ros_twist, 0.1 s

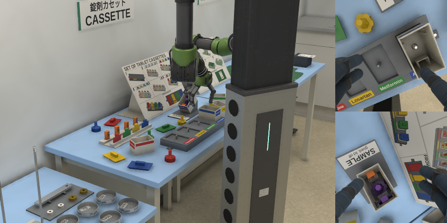R 573 -34 160, 33 15 -93, 92 17 35, 80, tips 0 -49 146, 12 48 147, -12 48 147. L 380 -48 130, 7 1 -100, -7 -100 -2, 82, tips 0 50 146, 12 -49 147, -12 -49 147. Base. Camera -1414 1069 860, 83 -43 -35, -46 -89 0

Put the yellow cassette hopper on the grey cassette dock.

right_twist: {linear: {x: -0.070, y: -0.149, z: -0.043}, angular: {x: -0.24, y: -0.35, z: 0.90}}
right_gripper: {position: 0.082}
right_thumb: {thumb_x: 0.000, thumb_y: 0.000, thumb_z: 0.000}
right_index: {index_x: 0.000, index_y: 0.000, index_z: 0.000}
right_middle: {middle_x: 0.000, middle_y: 0.000, middle_z: 0.000}
left_twist: {linear: {x: 0.009, y: 0.130, z: 0.015}, angular: {x: 0.11, y: -0.25, z: -1.14}}
left_gripper: {position: 0.082}
left_thumb: {thumb_x: 0.000, thumb_y: 0.000, thumb_z: 0.000}
left_index: {index_x: 0.000, index_y: 0.000, index_z: 0.000}
left_middle: {middle_x: 0.000, middle_y: 0.000, middle_z: 0.000}
cmd_vel: {linear: {x: 0.000, y: 0.000}, angular: {z: 0.00}}
